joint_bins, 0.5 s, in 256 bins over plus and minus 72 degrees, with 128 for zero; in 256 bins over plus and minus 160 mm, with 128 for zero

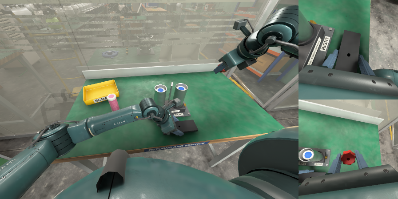R joints -34 92 54 124 -107 83 -158, 435 -418 249, 57 -19 -80, 12 -94 31, 41. L joints 58 2 -83 91 -113 55 -14, 337 -219 20, -8 -67 -74, -99 12 0, 62. Torso joints 320. Base. Head -14 45. Camera 108 -20 470, 69 -17 -70, -24 -97 0

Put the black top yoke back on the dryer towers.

128 128 128 128 128 128 128 66 132 128 131 132 130 132 131 106 128 128 128 128 128 128
